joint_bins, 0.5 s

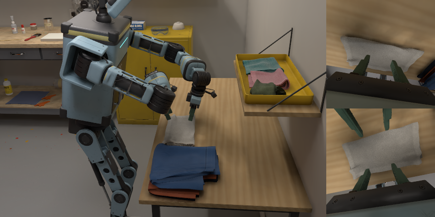R joints 78 12 -101 118 44 -94 110, 317 4 889, 34 0 -94, -2 -100 -1, 60. L joints 81 7 -88 72 84 -90 64, 431 -3 890, -24 0 -97, -3 -100 0, 60. Torso joints 505. Base. Camera 487 -1579 1717, -11 89 -45, 99 11 -4

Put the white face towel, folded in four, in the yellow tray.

115 128 116 111 110 144 125 139 115 122 123 110 118 141 117 138 128 128 128 128
